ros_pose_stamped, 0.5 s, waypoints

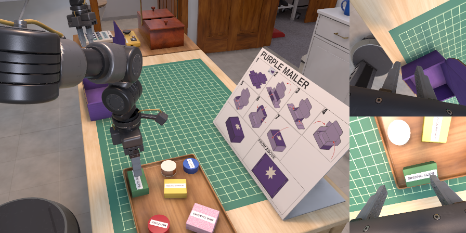R 452 -464 76, 4 -1 -100, -23 -97 -1, 84. L 536 192 161, 0 -22 -98, 64 -75 17, 29. Base. Camera 259 -1010 624, 41 70 -58, 86 -50 0
right_pose: {position: {x: 0.4518, y: -0.4639, z: 0.0756}, orientation: {x: 0.993, y: -0.113, z: 0.023, w: 0.000}}
right_gripper: {position: 0.0836}
left_pose: {position: {x: 0.5363, y: 0.1915, z: 0.1609}, orientation: {x: 0.934, y: 0.339, z: -0.035, w: 0.105}}
left_gripper: {position: 0.0289}
base: {forward: 0.0000, left: 0.0000, turn_left: 0.000}

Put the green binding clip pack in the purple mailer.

right_pose: {position: {x: 0.4473, y: -0.4940, z: 0.0706}, orientation: {x: 0.993, y: -0.118, z: 0.025, w: 0.005}}
left_pose: {position: {x: 0.5362, y: 0.1924, z: 0.1604}, orientation: {x: 0.933, y: 0.341, z: -0.038, w: 0.103}}
